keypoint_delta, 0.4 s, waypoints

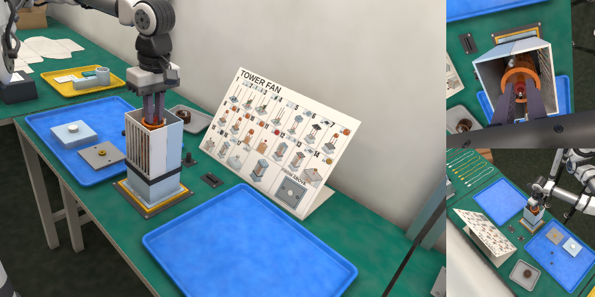R -117 373 662, 0 100 1, -70 1 -72, 17. Base. Camera 607, 7 56 83, 99 -13 0

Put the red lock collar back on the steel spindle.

R500516500489500488511500512 B500500500
